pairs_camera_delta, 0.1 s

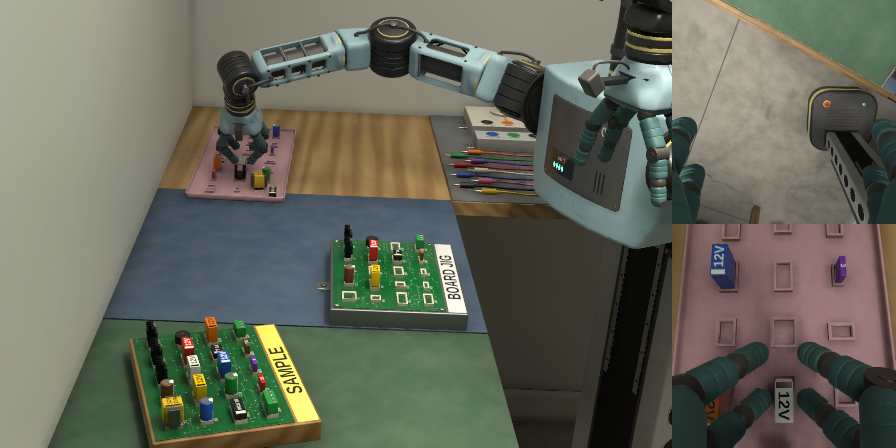R -189 -148 2080, -3 60 80, 100 5 0, 19, tips 19 -18 131, 19 17 131, -19 18 131, -19 -18 131. L 336 -59 1160, -4 91 41, -44 -38 81, 112, tips 19 66 131, 19 -66 131, -19 -66 131, -19 66 131. Base. Camera 755, 5 -91 -40

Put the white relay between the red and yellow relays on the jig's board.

R: position x=+0 y=+0 z=+0 grip=-6 thumb thumb_x=+0 thumb_y=+4 thumb_z=+0 index index_x=+0 index_y=-5 index_z=+0 middle middle_x=+0 middle_y=-6 middle_z=+0 ring ring_x=+0 ring_y=+6 ring_z=+0 | L: position x=+0 y=+0 z=+0 | base forward=+0 left=+0 turn_left=+0.0
